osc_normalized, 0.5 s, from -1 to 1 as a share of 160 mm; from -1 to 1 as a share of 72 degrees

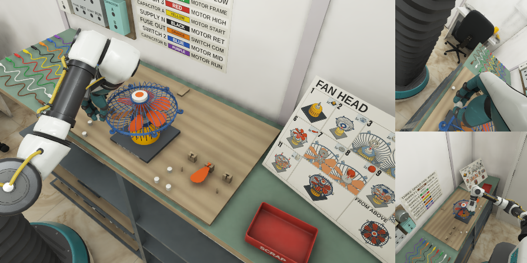R 385 -337 174, -1 -1 -100, -5 100 -1, 5, tips 15 35 124, 24 54 125, 6 55 126, -10 43 56, -22 42 51. Base. Camera 18 -861 731, 60 35 -72, 52 -85 1

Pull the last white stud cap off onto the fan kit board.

[0.090, 0.618, -0.371, 0.007, -0.013, -0.040, 1.00, -0.001, -0.009, 0.005, 0.000, 0.000, 0.000, 0.000, 0.000, 0.000, 0.000, 0.000, 0.000, 0.000, 0.000, 0.000, 0.000, 0.000, 0.000]
